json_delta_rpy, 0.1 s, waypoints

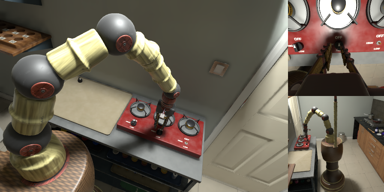R 459 -406 140, 1 0 -100, -4 -100 0, 29. Base. Camera -166 -377 912, 72 11 -68, 28 -95 14

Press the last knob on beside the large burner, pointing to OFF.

{"arm": {"position": {"x": 21.1, "y": 50.4, "z": 23.6}, "rotation": {"roll": -0.1, "pitch": 0.2, "yaw": 0.0}, "grip": 0.24}, "base": {"forward": -0.1, "left": -0.4, "turn_left": 0.0}}
